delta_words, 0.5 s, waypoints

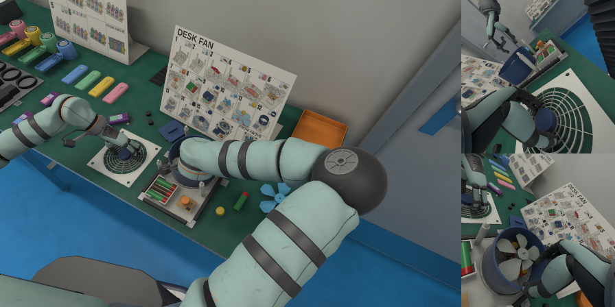R -56 625 374, 0 100 -1, 2 1 100, 24, tips 13 14 104, 13 64 105, 5 36 62. L -311 720 460, 0 100 0, -99 0 12, 54, tips 13 -6 104, 18 -72 105, 4 -72 105. Base. Camera 738, 4 84 55, 100 -4 0

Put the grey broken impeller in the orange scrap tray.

R left 31 down 15 away 48 cw 20 close 3t500502500i500499500m500500500 L left 1 open 1t500500500i500500500m500500500
